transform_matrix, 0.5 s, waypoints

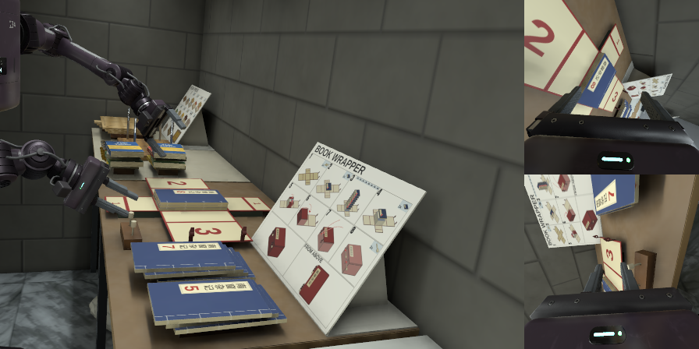R 456 -142 106, 86 24 -45, -43 -12 -89, 32. L 498 280 179, 68 -46 -57, 48 -32 82, 110. Base. Camera 650 -1186 457, 9 97 -24, 99 -6 11
right matrix: 0.263 -0.433 0.862 0.456 -0.965 -0.117 0.236 -0.142 -0.001 -0.894 -0.448 0.106; gripper: 0.032
left matrix: 0.556 0.476 0.681 0.498 0.831 -0.315 -0.458 0.280 -0.003 0.821 -0.571 0.179; gripper: 0.110
base: 0.000 0.000 0.000

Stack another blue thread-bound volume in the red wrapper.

right matrix: 0.256 -0.407 0.877 0.458 -0.967 -0.111 0.231 -0.313 0.003 -0.907 -0.422 0.106
left matrix: 0.556 0.476 0.681 0.498 0.831 -0.316 -0.457 0.280 -0.002 0.821 -0.572 0.179
